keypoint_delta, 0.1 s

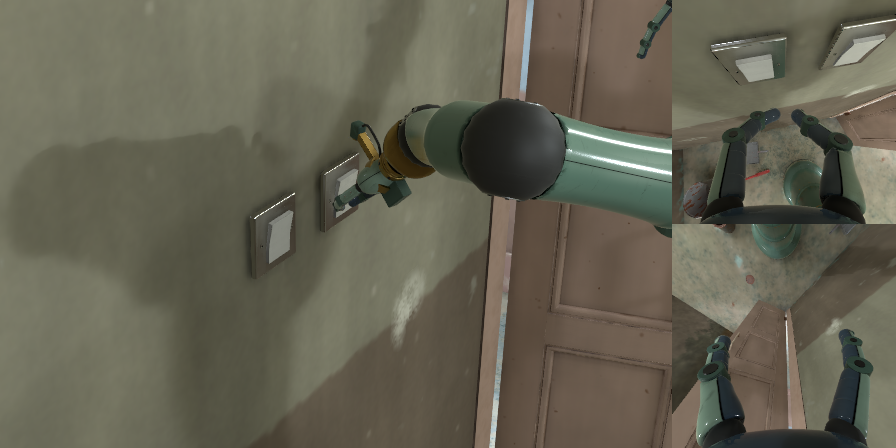R 427 433 1332, 0 100 0, -98 0 -21, 83, tips 0 -49 96, 0 49 97. L 17 576 1185, -49 71 50, 74 3 67, 8, tips 0 11 96, 0 -8 96. Camera 1930, 0 45 89, 100 -1 0

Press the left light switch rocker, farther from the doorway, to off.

R500500500500500500500500500 L498517499477480502491482512t500496499i500506498
